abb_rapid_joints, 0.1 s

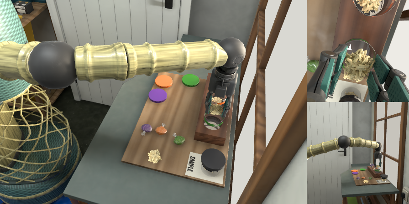R joints 112 34 55 61 117 80 -50, 968 -345 944, 1 -1 -100, 93 -36 1, 44. Torso joints 532. Camera 712 -984 1631, 4 70 -71, 100 -4 1
MoveAbsJ [112.5,33.9,55.1,60.7,117.2,80.0,-50.2], vmax, fine, tool0;
g_MoveTo 44.2;
Set_torso [532.4];

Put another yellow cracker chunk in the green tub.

MoveAbsJ [112.1,34.5,54.9,61.5,116.9,79.2,-49.9], vmax, fine, tool0;
g_MoveTo 39.0;
